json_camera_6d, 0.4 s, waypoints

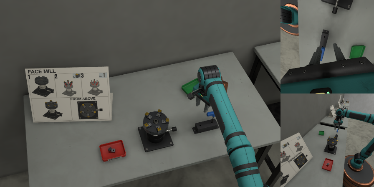R 298 64 1617, 0 63 78, -67 -58 47, 40. Camera 2374, -2 -62 -78
{"arm": {"position": [0.298, 0.064, 1.617], "rotation": [-0.743, 0.523, -0.419, -0.670, -0.576, 0.469], "gripper": 0.040}}

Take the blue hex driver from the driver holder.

{"arm": {"position": [0.370, 0.073, 1.637], "rotation": [-0.965, 0.213, -0.154, -0.263, -0.751, 0.606], "gripper": 0.040}}
